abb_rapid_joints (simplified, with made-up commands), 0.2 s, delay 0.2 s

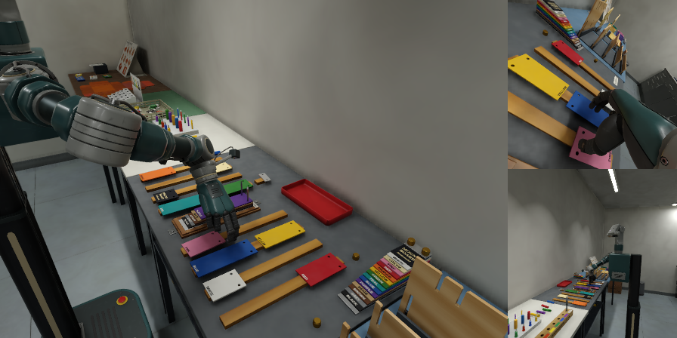R joints 96 75 -126 114 -129 89 -41, 402 -429 59, 0 -1 -100, 0 -100 1, 63, tips 15 8 124, 24 85 125, 7 86 125, -10 40 66, -22 39 59. Torso joints 761. Base. Camera 119 -1028 598, 47 75 -47, 85 -53 0
MoveAbsJ [96.1,74.9,-126.5,114.1,-129.2,89.3,-40.9], v10, fine, tool0;
g_MoveTo 62.5;
Set_thumb [15.1,7.9,124.5];
Set_index [24.1,85.2,125.0];
Set_middle [6.6,85.6,125.2];
Set_ring [-9.8,40.4,65.6];
Set_little [-21.7,39.4,59.2];
Set_torso [760.6];
Set_base [0.0,0.0,0.0];

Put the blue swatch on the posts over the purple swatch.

MoveAbsJ [95.5,83.3,-126.9,113.0,-134.1,85.3,-46.9], v200, fine, tool0;
Set_thumb [15.2,7.7,124.5];
Set_index [24.0,85.4,125.0];
Set_middle [6.6,85.8,125.2];
Set_ring [-9.8,40.5,65.6];
Set_little [-21.5,39.4,59.3];
